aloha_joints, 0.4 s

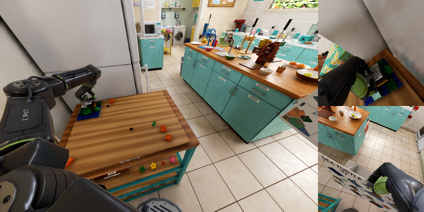R joints 134 52 -87 46 -104 112 -128, 478 -503 1290, 7 41 -91, 54 -78 -32, 0, tips 14 41 124, 19 53 126, 4 54 126, -13 53 122, -27 52 109. L joints 102 66 -118 55 71 -95 116, 416 677 920, 2 0 -100, 62 -79 1, 8, tips 18 -30 106, 18 -61 108, 7 -44 67, -10 -42 60, -21 -40 54. Torso joints 384. Base. Head 24 41. Camera 100 34 1360, 69 30 -66, 40 -92 0
[1.786, 1.144, -2.052, 0.955, 1.236, -1.661, 2.033, 0.08, 0.018, -0.030, 0.106, 0.018, -0.061, 0.108, 0.007, -0.044, 0.067, -0.010, -0.042, 0.060, -0.021, -0.040, 0.054, 2.333, 0.904, -1.512, 0.794, -1.810, 1.961, -2.242, 0.00, 0.014, 0.041, 0.124, 0.019, 0.053, 0.126, 0.004, 0.054, 0.126, -0.013, 0.053, 0.122, -0.027, 0.052, 0.109, 0.384, 0.000, 0.000, 0.000, 0.410, 0.721]

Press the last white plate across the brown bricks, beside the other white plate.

[1.752, 1.133, -2.063, 0.974, 1.215, -1.652, 2.068, 0.06, 0.018, -0.031, 0.105, 0.018, -0.059, 0.107, 0.007, -0.044, 0.067, -0.010, -0.042, 0.060, -0.021, -0.040, 0.054, 2.335, 0.902, -1.512, 0.791, -1.811, 1.962, -2.243, 0.00, 0.019, 0.061, 0.116, 0.019, 0.039, 0.120, 0.004, 0.051, 0.125, -0.012, 0.051, 0.120, -0.027, 0.052, 0.109, 0.384, 0.000, 0.000, 0.000, 0.410, 0.721]
